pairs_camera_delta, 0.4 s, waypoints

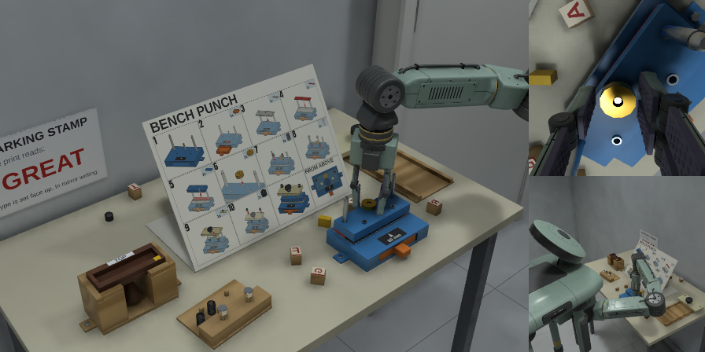R 209 48 1327, 1 84 55, 96 15 -24, 37. Base. Camera 1657, -1 -83 -55

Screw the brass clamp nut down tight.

position x=+1 y=+0 z=-1 rotation rx=-0.3 ry=-45.7 rz=-30.4 | base forward=+0 left=+0 turn_left=+0.0
